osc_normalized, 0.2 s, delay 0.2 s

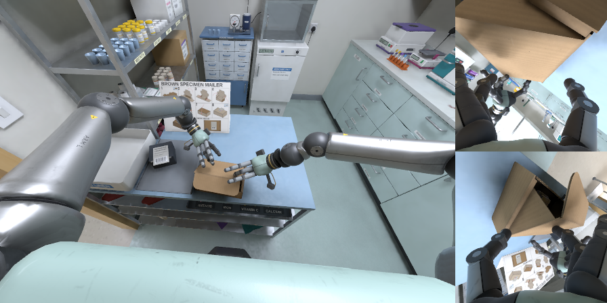R 475 -38 968, 11 63 -77, -53 69 48, 71, tips 0 -44 145, 23 102 129, 0 44 147, -23 103 129. L 544 96 968, -51 -64 -58, 80 -10 -60, 117, tips 0 68 145, 23 -103 129, 0 -66 146, -23 -102 129. Base. Head 5 52. Camera 133 4 1546, 61 5 -79, 8 -100 0

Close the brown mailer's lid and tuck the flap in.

[0.000, 0.000, 0.000, 0.000, 0.000, 0.000, -0.11, 0.000, 0.000, 0.000, 0.000, 0.000, 0.000, 0.000, 0.000, 0.000, 0.000, 0.000, 0.000, -0.001, -0.026, -0.005, 0.000, 0.000, 0.000, -0.85, 0.000, 0.000, 0.000, 0.000, 0.000, 0.000, 0.000, 0.000, 0.000, 0.000, 0.000, 0.000, 0.000, 0.000, 0.000, 0.000, 0.000]
